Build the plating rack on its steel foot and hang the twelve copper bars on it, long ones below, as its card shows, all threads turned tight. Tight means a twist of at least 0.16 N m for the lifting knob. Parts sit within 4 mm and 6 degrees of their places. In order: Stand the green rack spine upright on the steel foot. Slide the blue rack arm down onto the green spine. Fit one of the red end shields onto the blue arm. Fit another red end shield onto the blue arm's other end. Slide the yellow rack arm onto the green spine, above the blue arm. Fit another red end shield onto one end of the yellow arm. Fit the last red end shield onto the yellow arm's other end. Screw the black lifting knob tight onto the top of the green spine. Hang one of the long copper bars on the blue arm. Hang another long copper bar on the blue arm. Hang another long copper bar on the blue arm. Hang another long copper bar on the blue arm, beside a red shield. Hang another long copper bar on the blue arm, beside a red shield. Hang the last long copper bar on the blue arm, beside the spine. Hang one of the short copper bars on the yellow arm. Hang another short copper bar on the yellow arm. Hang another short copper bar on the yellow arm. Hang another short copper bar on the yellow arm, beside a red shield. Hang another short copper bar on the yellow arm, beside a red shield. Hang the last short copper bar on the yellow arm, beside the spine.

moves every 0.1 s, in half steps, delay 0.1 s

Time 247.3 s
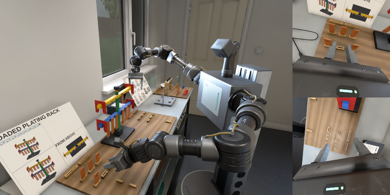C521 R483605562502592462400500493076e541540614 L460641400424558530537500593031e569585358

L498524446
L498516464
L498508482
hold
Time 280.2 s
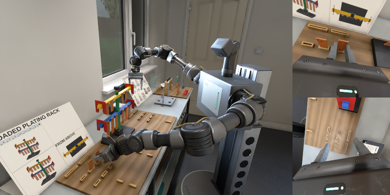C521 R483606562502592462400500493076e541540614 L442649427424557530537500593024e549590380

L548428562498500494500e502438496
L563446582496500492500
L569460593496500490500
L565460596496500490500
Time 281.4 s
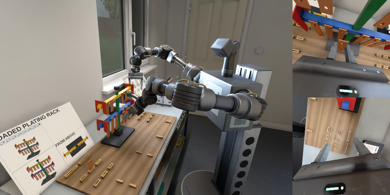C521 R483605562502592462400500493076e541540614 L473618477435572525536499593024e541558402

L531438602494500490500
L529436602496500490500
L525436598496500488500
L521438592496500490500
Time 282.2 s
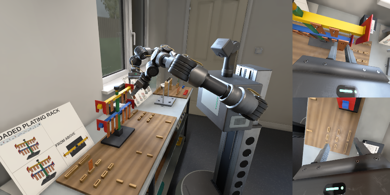C521 R484605562502592462400499493076e541540614 L482596512445581521535500594024e543539441

L502490514
L500494506500500500500
hold
hold
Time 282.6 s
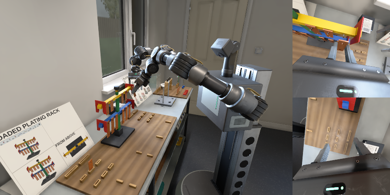C521 R483605562502592462400500493076e541540614 L482594515446582521535500594024e545538446

hold
hold
L500500498
hold
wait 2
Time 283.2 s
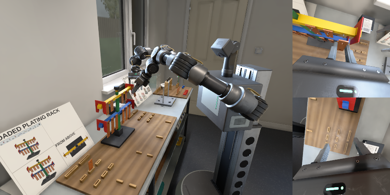C521 R483605562502592462400500493076e541540614 L482594515446582520535500594024e545538446

L492504502500498500500
L482510504498496500500
L478512506498496500500
L480512508
L486508506502498504500
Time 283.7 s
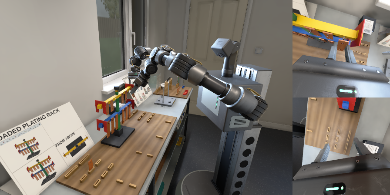C521 R483605562502592462400500493076e541540614 L479595516446582519534501594024e544539449

L490508504504500510500
L490506502508500520500
L488506502510500528500
L490502504512500528500
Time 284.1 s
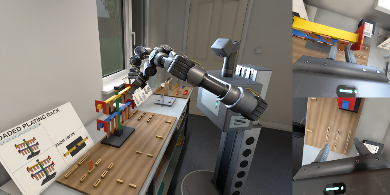C521 R483605562502592462400499493076e541540614 L477597517441578520533501594024e543541448

L492502504510500524500
L494500502508500518500
L496502502504500514500
hold
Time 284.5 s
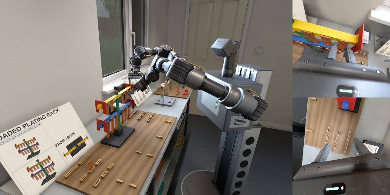C521 R483605562502592462400500493076e541540614 L475597518429565525533500594024e541544442

hold
hold
L500498500500500500510
L500498500500500500507
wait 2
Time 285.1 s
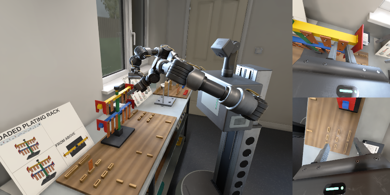C521 R483605562502592462400500493076e541540614 L474597518427563525533500594024e541544442

L502500498
hold
hold
L500500500
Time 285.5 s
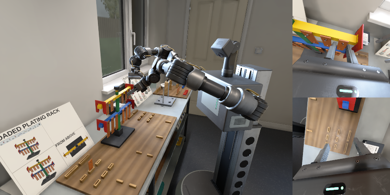C521 R483605562502592462400500493076e541540614 L475597518427563525533500594031e541544442

hold
hold
hold
L512490494
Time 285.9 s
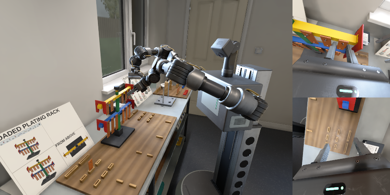C521 R483605562502592462400500493076e541540614 L475598518427563525533500594031e541544442

L522482484e508478482
L520492456500500502500e504486452
L505514428502502504500e497502424
L487538408502502504500
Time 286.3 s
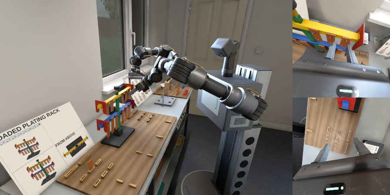C521 R484605562502592461400499493076e541540614 L478596513426562525533501594031e542542438

L473550400502502504500
L467556398502502504500
L467554400502502504500e499548396
L469554400502502504500
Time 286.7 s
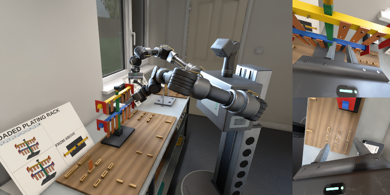C521 R483605562502592462400500493076e541540614 L473606494424560527534500594031e540549418

L469554398
L469556396502502502500
L467552398e523550410
L467552396e525550418
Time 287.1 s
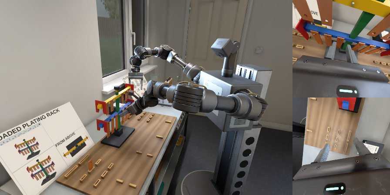C521 R483605562502592462400499493076e541540614 L467616474424558529535500594031e542559399

L467548398500500504500e529546424
L469548398e531546430
L469548396500502502500e532546436
L467548396e532542444
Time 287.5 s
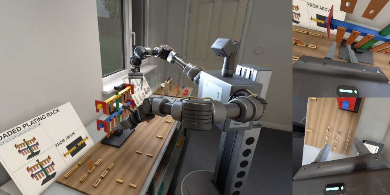C521 R484605562502592462400499493076e541540614 L460626454423557529535500594031e547568384

L467548394e530536452
L469546396e530534458
L469544396e524534466
L469544398e518534474
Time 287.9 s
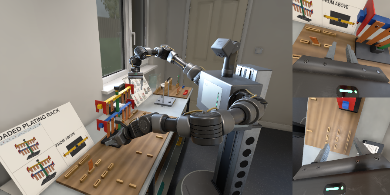C521 R483605562502592462400499493076e541540614 L454635433423557530536500593031e553576374

L469542402500500500500e516532480
L475536418e510524488
L481528432
L486518452500500500500
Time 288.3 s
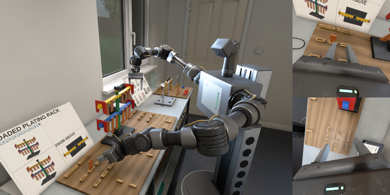C521 R483606562502592462400500493076e541540614 L449643415424557530537500593031e556582370

L490512468
L496508484
hold
hold
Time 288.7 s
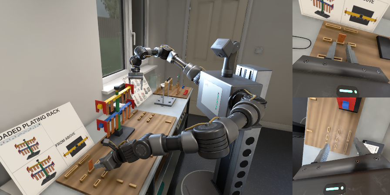C521 R483605562502592462400500493076e541540614 L447646410424557530537500593031e557584370

hold
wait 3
L486510506500500500509
L472520510
L458532516
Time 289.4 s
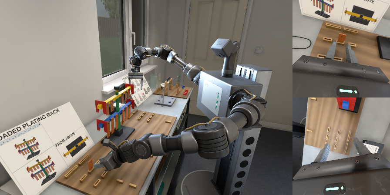C521 R484605562502592462400499493076e541540614 L447646410424557530537500593031e556585370

L454534516
L462528516
L474520510
L486508504
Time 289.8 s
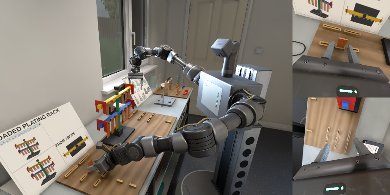C521 R483606562502592462400500493076e541540614 L438652413424557530537500593040e549590379

L496504502
hold
hold
L500498500500500500460
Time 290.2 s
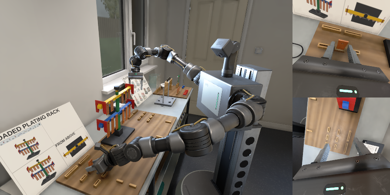C521 R483605562502592462400499493076e541540614 L437654414424557530537500593040e548592381

hold
hold
L500500500
hold
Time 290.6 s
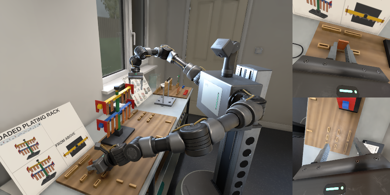C521 R483605562502592462400500493076e541540614 L437653414424557530537500593025e548592381

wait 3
L500482500
L502462502
L510430512498500498500e504442488
L522412526498500494500
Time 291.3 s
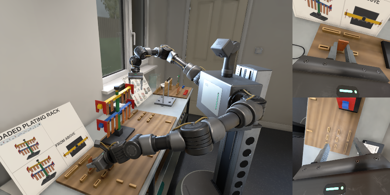C521 R483606562502592462400500493076e541540614 L437649414424557530537500593024e548590381

L540410548496500490500
L555424568496500486500
L561432580494500484500
L561434584494500484500e498426520
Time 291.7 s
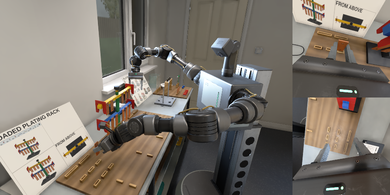C521 R484605562502592462400500493076e541540614 L445633424428563528536500593024e550575378

L557434586494500484500e494426532
L555432590494500484500e490426544
L549430590494500484500e488426554
L545430590494500486500
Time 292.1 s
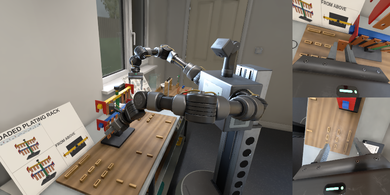C521 R484605562502592462400500493076e541540614 L456620441434571526536500593024e549562383

L541430592496498486500
L539432594496498486500
L533430592496500488500
L527432588496500488500e495440586
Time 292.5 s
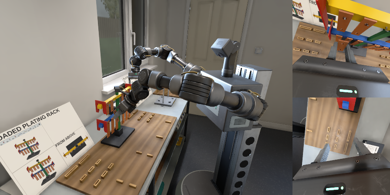C521 R483605562502592462400500493076e541540614 L464606458441577523535500594024e547549396

L519442578496500490500e497448582
L515452566496500492500e499460572
L508466546e498476552
L504478528e500484534
